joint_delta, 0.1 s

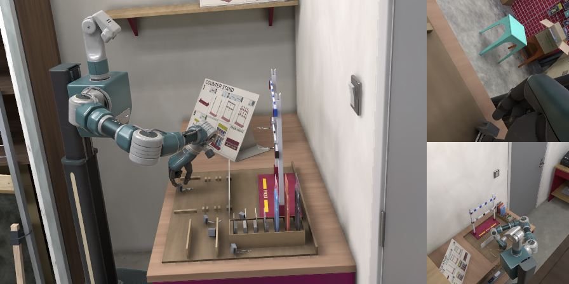R joints 78 30 -97 104 109 -103 -145, 354 -57 48, -14 18 -97, -80 -60 0, 11, tips 15 28 124, 16 65 125, 6 44 75, -10 40 66, -22 39 59. Torso joints 664. Base. Camera 1059 -1730 903, -30 88 -36, 95 29 -8

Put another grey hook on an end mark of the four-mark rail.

R486497494498484510498501t500500500i500500500m500500499r500500500l500500500 B500500500
